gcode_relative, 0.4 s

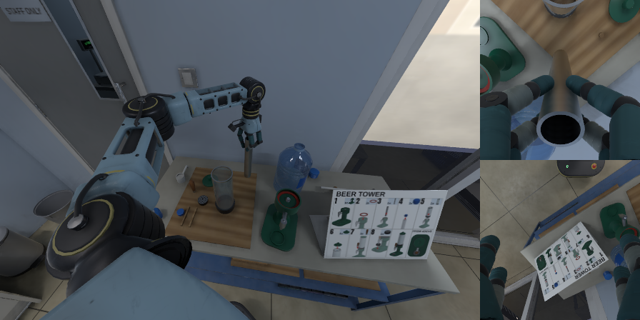R 365 -190 653, 0 0 -100, 0 100 0, 112, tips 19 -66 131, 19 66 131, -19 66 131, -19 -66 131. L 534 376 348, 1 1 -100, 23 97 1, 10, tips 19 13 130, 19 -13 130, -19 -10 129, -19 11 129. Base. Head 41 42. Camera 117 57 748, 55 49 -68, 66 -75 0

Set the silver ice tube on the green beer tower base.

T1 G91 G1 X-0.2 Y-0.4 Z0.0
T2 G91 G1 X0.3 Y-96.9 Z35.0 A0.2 B0.1 C15.5 S0.0
